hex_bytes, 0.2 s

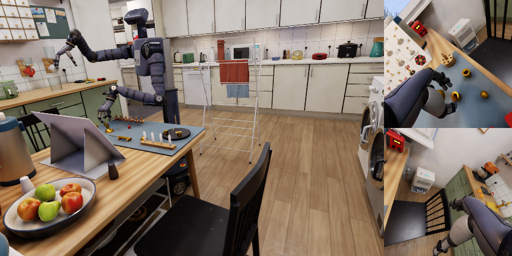R -873 83 1592, 0 100 0, -85 0 -53, 96, tips 15 -12 123, 21 106 124, 4 106 125, -13 107 122, -28 104 102. L -626 454 1458, 1 100 0, 57 0 82, 36, tips 15 -21 124, 24 -72 126, 6 -72 125, -10 -40 66, -21 -39 59. Base. Camera 1270, -3 35 93, 100 7 0

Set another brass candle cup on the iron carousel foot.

8008008008008008000008008008008008008008008008008008008008008008007FC7FD82F800800800A0A800800800800800800800800800800800800800800800800800800
